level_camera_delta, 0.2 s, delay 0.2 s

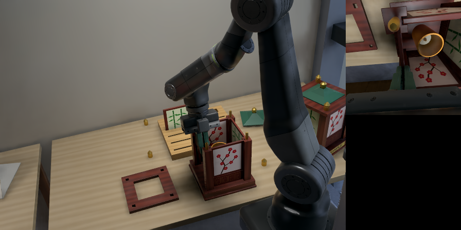R 24 730 865, 7 96 -26, 97 0 26, 5. Camera 899, -6 56 83, 99 10 0

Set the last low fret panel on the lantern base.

R499574501500500500495
